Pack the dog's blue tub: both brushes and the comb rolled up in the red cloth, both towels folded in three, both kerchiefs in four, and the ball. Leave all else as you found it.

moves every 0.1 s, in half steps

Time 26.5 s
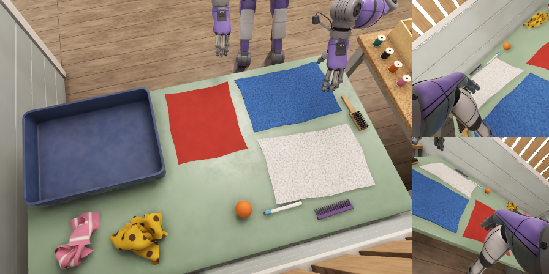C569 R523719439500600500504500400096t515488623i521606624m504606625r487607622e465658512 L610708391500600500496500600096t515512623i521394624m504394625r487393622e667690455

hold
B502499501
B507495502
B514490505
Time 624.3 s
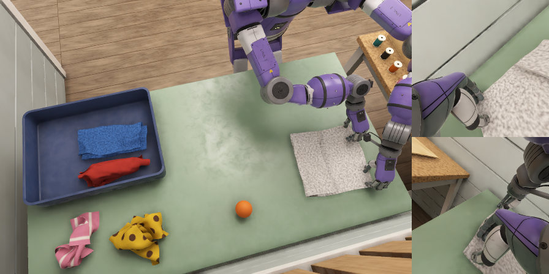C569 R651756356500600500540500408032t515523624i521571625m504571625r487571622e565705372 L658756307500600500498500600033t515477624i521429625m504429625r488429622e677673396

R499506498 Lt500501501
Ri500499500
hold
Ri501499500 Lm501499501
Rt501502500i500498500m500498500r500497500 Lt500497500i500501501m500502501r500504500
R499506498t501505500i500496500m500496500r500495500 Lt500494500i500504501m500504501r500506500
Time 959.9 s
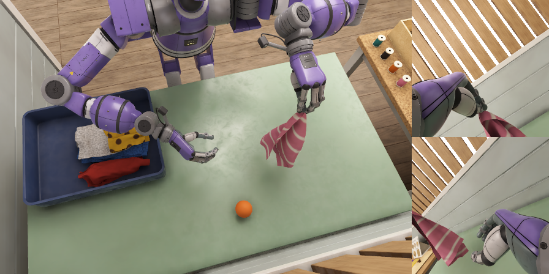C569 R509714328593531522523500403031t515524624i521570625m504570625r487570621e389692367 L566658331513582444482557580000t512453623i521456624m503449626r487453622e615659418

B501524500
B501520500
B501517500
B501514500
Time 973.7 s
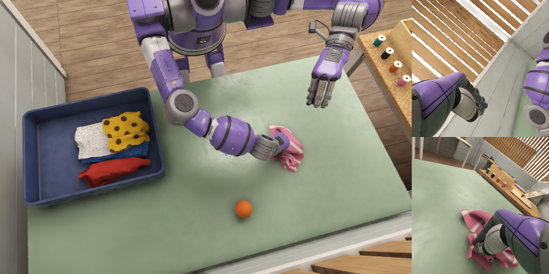C569 R570756339501600500586499552000t515538626i521554626m504552626r487550622e485685346 L574658337493582443550553569000t512456622i523451625m503449626r487449622e630663435

Rt500509497i500493498m500497498 Lt501500500
Rt501519493i499487496m500494497
Rt503528487i499482493m501492495 Li500499500
Rt503531486i499482492m501491495
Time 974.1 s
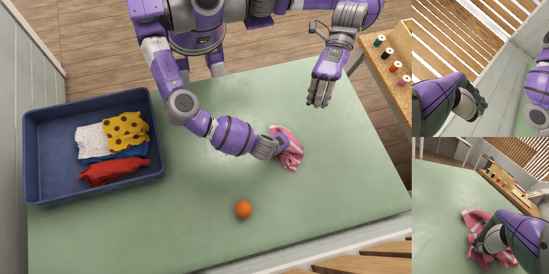C569 R570756339501600500586500552000t516539626i523551626m504552626r487547622e485685346 L574658337493582443550553569000t512456622i523452625m503449626r487449622e630663435

Lm500501499
Ri496485493
Ri500483493
Lt500499500
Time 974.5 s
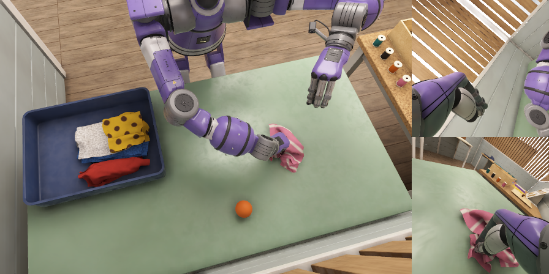C569 R570756339500600500586500552000t514539625i519551626m504551625r487547622e485685346 L574658337493582443550553569000t512457622i523453625m503449625r487449622e630663435

R500508500 Li501497501m501501500
hold
hold
Lm500502499
hold
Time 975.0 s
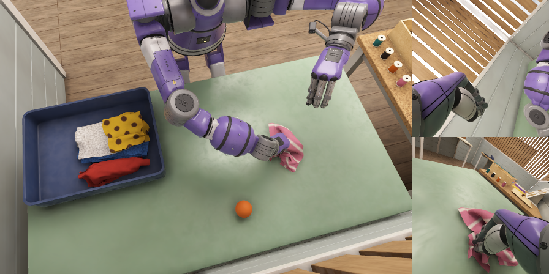C569 R570756339500600500586500552000t515540625i524549625m504551625r487547622e485685346 L574658337493582443550553569000t512456622i523452625m504449626r487449622e630663435

R498494501
R496474501
R494456499
R494450499
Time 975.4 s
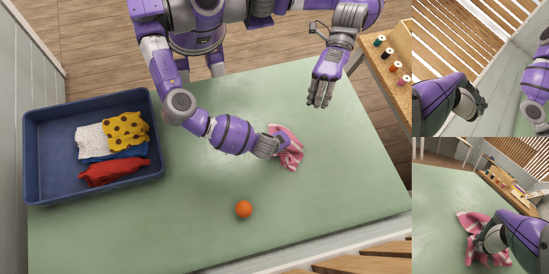C569 R569750338500600500586500552000t515540625i524549625m504551625r487547622e483681345 L574658336493582443550553569000t512456622i523452625m504449626r487449622e630663435

R494450499
R494452499
R496464501
R497484499
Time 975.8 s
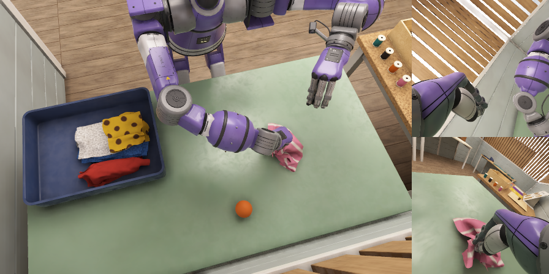C569 R568741338500600500585500552000t515540625i524549625m504551625r487547622e481675343 L574658336493582443550553569000t512456622i523452625m504449626r487449622e630663435

hold
hold
Li500499500
hold
hold
hold
Lt500500499
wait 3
Li501497501
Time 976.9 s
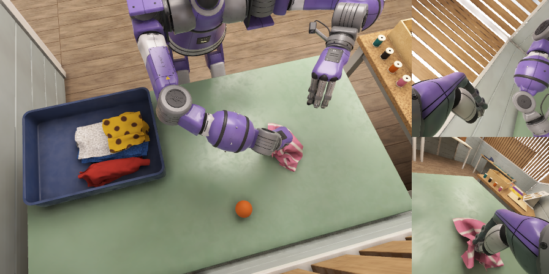C569 R568741338500600500585500552000t515540625i524549625m504551625r487547622e481675343 L574658336493582443550553569000t512458621i522453624m504449626r487449622e630663435

hold
R492486498 L505502497502496503500t500502501i501494502m500499500r500497500
R479462495500502500500 L511504495502488511500t500513502i501485503m500489501r500488500
R473448492500504500500 L514506493503484515500t500524501i502477502m499481500r500483500
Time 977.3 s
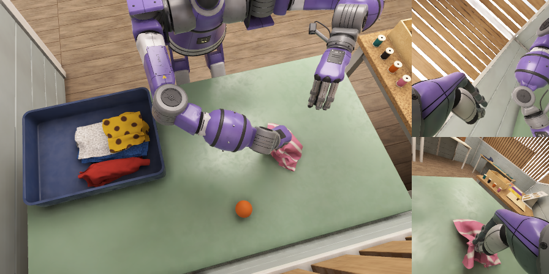C569 R566737338500600500586500551000t515540625i524549625m504551625r487547622e478672342 L575659336492582443545554571000t512461622i523448626m504446626r487445622e630663435

R472444490500504500500 L514506493502482518500t500523501i501478501m500479500r501482500
R472444490500504500500 L514510493502482518500t501513500i500485499m501487499r500487500
R470444491500504500500 L515512494504484517500i498493498
R469446490501504502500 L514514495505486518500t502500501
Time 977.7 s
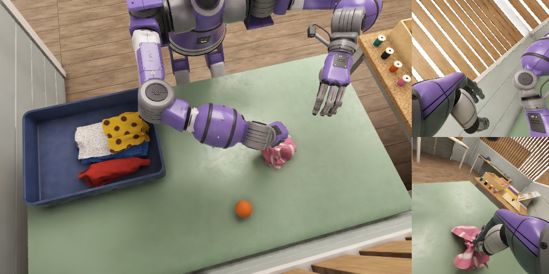C569 R558723336500600499588500548000t515540625i524549625m504551625r487547622e470664341 L579661334488582445526557578041t513482623i523426626m504426625r487426622e630664437

R471446489501506502500 L511516498503486519500i498499499
R469446490502506499500 L509518499503486519500i499500500
R468446488501504497500 L508520502505486521500
R468448488499504496500 L506524501506486523500
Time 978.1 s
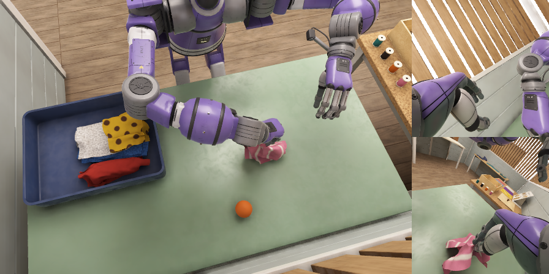C569 R551711333502600500589499545000t515540625i524549625m504551625r487547622e462657341 L580665334480582446509557582041t514482624i522426626m504426625r487426622e630665440

R469448490499504496500 L506528501507486524500t501499500
R468448488498506494500 L508532502507486524500i499500499
R468450488496506491500 L507536503507488524500
R465452487497504488500 L507540503507488524500
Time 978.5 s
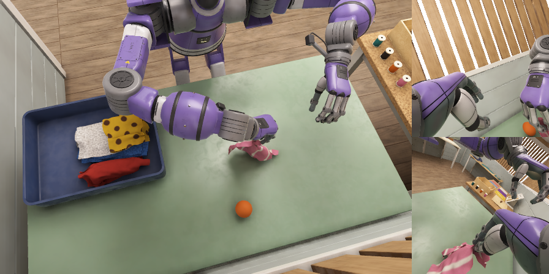C569 R545700331508600497591494541000t515540625i524549625m504551625r487547622e452652342 L581672335470580447490552585040t515481624i521426625m504426625r487426622e630667443

R466452489497504488500 L507542503510488525500
R468452488497504488500 L504542502508490526500
R469454487497506488500 L504542502508492526500
R467452486495506486500 L504544502508494526500
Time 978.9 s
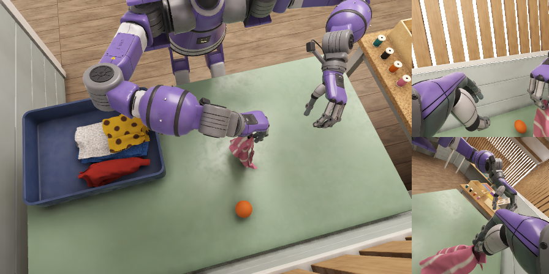C569 R538690328517598493592487538000t515540625i524549625m504551625r487547622e441650344 L582682335459576450475543587040t515481624i521426625m504426625r487426622e630668446

R468454488495504486500 L504542502506494527500
R468454488497506488500 L505542504506496527500
R469454490497506488500 L503542505506498527500
R471456489497506488500 L501540504506498527500
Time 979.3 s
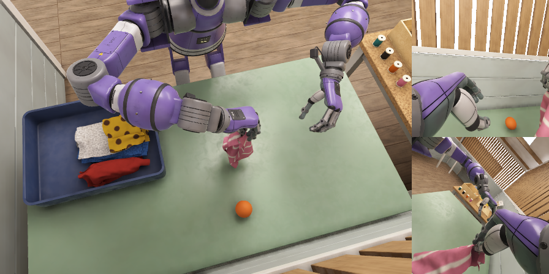C569 R531679325527596489591479535000t515540625i524549625m504551625r487547622e431649347 L582690336445568452465533588040t515481624i521426625m504426625r487426622e630668449

R471458489495506489500 L496540505507500529500
R472460490496504491500 L493538507506500527500
R471458489498504489500 L491540508507500529500
R473462489497506488500 L488536511506502527500
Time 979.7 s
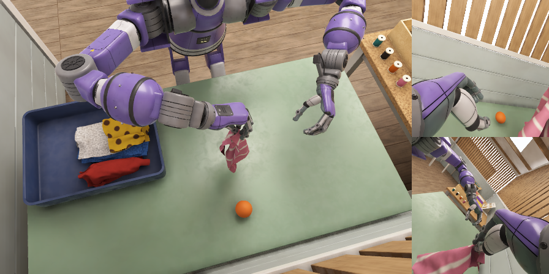C569 R525670323534593485591472532000t515540625i524549625m504551625r487547622e424649350 L580699338431557456459520589040t515481624i521426625m504426625r487426622e630669451

R476462490495506489500 L486536512505504528500
R476464490495506489500 L485536513505504528500
R476466490495506489500 L482538512506504527500
R480472492496504491500 L484532508507502524500
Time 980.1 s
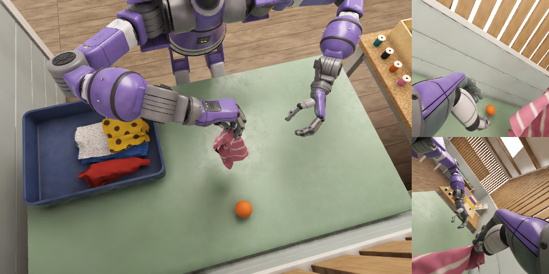C569 R520662320541589480589466529000t515540625i524549625m504551625r487547622e419649353 L576706341419544460459507591040t515481624i521426625m504426625r487426622e630671450

R484476494497504492500 L486526507505502521500
R487482495498504494500 L488520508503504515500
R489484495498502494500 L488518508503504515500
R493490497 L493510504
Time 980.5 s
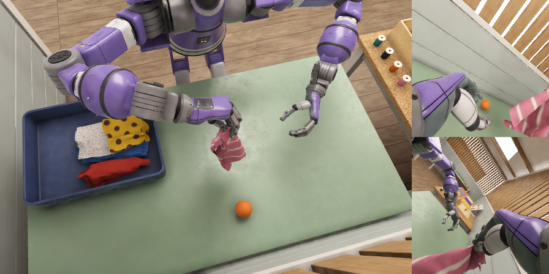C569 R518658319545587478588462528000t515540625i524549625m504551625r487547622e416649355 L573710342414534462460500592040t515481624i521426625m504426625r487426622e630672449

L498504501
hold
R500500500500502500500
hold
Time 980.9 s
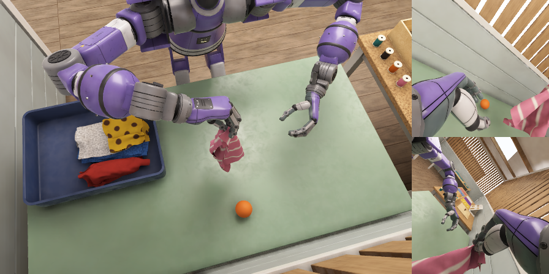C569 R517658319544587478588462527000t515540625i524549625m504551625r487547622e415649355 L573710342414534462460500592040t515481624i521426625m504426625r487426622e630672449

hold
hold
hold
hold
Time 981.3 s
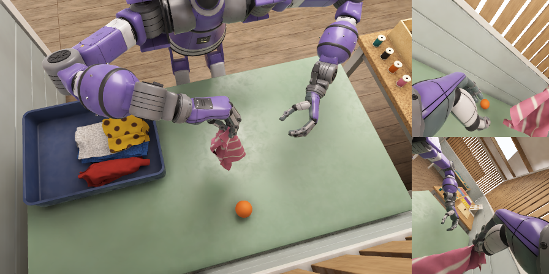C569 R517658319544587478588462527000t515540625i524549625m504551625r487547622e415649355 L573710342414534462460500592040t515481624i521426625m504426625r487426622e630672449

hold
hold
hold
hold
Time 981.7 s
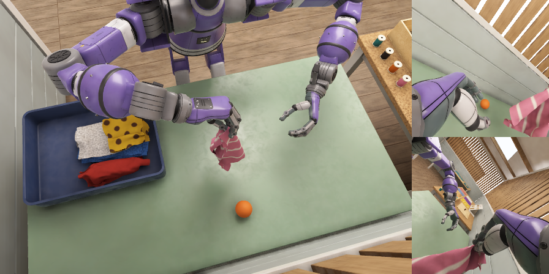C569 R517658319544587478588462527000t515540625i524549625m504551625r487547622e415649355 L573710342414534462460500592040t515481624i521426625m504426625r487426622e630672449

hold
hold
hold
hold
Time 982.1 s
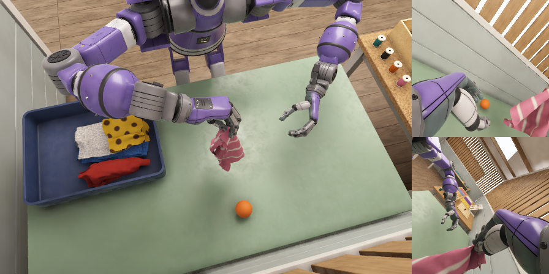C569 R517658319544587478588462527000t515540625i524549625m504551625r487547622e415649355 L573710342414534462460500592040t515481624i521426625m504426625r487426622e630672449

hold
hold
hold
hold
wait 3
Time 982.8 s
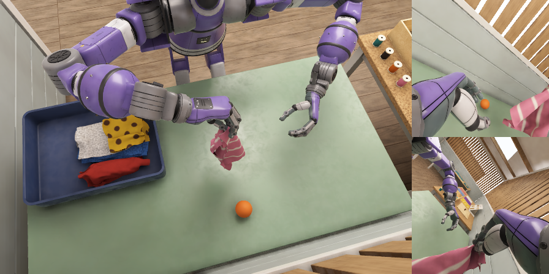C569 R517658319544587478588462527000t515540625i524549625m504551625r487547622e415649355 L573710342414534462460500592040t515481624i521426625m504426625r487426622e630672449

hold
R501500502493490500500
R501498504487482502500
R501498504485478506500
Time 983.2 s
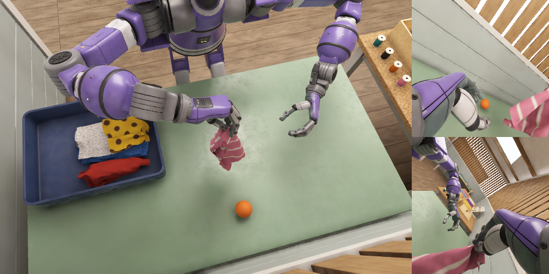C569 R517658319545586476586464535000t515540625i524549625m504551625r487547622e416650354 L573710342414534462460500592040t515481624i521426625m504426625r487426622e630672449

R501500504485478506500
R502498503485478506500
R501498504485478506500
R501498504483480507500
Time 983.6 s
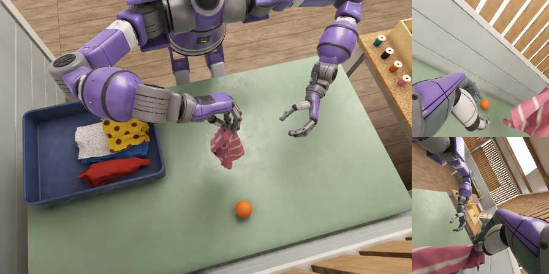C569 R518658320546585474580473553000t515541625i524549625m504551625r487547622e420650352 L573710342414534463460500592040t515481624i521426625m504426625r487426622e630672449

R501498504483480507500
R501498504483480507500
R502498503485480506500
R502498503486480507500
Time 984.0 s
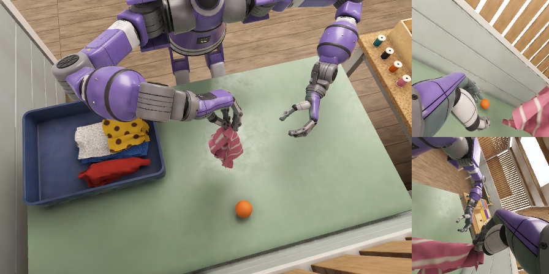C569 R518657321546583470572484567000t515541625i524549625m504551625r487547622e423649351 L573710342414534463460500592040t515481624i521426625m504426625r487426622e630672449

R501498504484480508500
R501496504483480507500
R501496504484480508500
R501498504484482508500
